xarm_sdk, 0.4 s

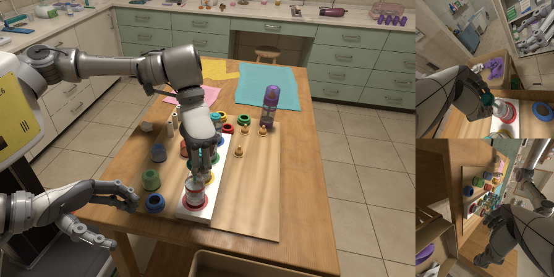R 619 -150 1052, 90 10 -42, -18 97 -16, 78, tips 11 4 134, 25 98 136, 6 98 135, -11 99 131. L 693 56 1050, -1 1 -100, -68 73 1, 31, tips 14 -26 134, 26 -73 136, 6 -73 135, -11 -47 60. Base. Camera 858 -357 1499, -24 73 -64, 94 33 2
right.set_servo_cartesian([619.1, -150.4, 1052.0, -159.7, 63.2, -151.1])
right.set_gripper_position(638)
right.move_thumb(11.0, 4.2, 133.9)
right.move_index(24.6, 98.1, 135.5)
right.move_middle(6.4, 98.4, 135.3)
right.move_ring(-11.2, 98.8, 131.3)
left.set_servo_cartesian([692.7, 56.3, 1050.0, 179.3, 0.0, -137.3])
left.set_gripper_position(255)
left.move_thumb(14.5, -25.5, 134.0)
left.move_index(26.1, -72.9, 135.7)
left.move_middle(6.4, -72.6, 135.3)
left.move_ring(-10.8, -47.1, 60.2)
base.move(0.0, 0.0, 0.0)

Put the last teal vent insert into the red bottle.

right.set_servo_cartesian([618.8, -150.5, 1052.2, -159.6, 63.2, -151.0])
right.set_gripper_position(636)
right.move_thumb(11.4, 3.8, 133.9)
right.move_index(24.5, 97.4, 135.6)
right.move_middle(6.4, 97.6, 135.3)
right.move_ring(-11.3, 99.1, 131.3)
left.set_servo_cartesian([692.6, 57.1, 1024.2, 179.8, 0.0, -137.2])
left.set_gripper_position(136)
left.move_thumb(14.5, -42.5, 129.9)
left.move_index(24.8, -63.9, 133.6)
left.move_middle(5.9, -63.6, 132.4)
left.move_ring(-10.8, -46.5, 60.4)
base.move(0.0, 0.1, 0.0)
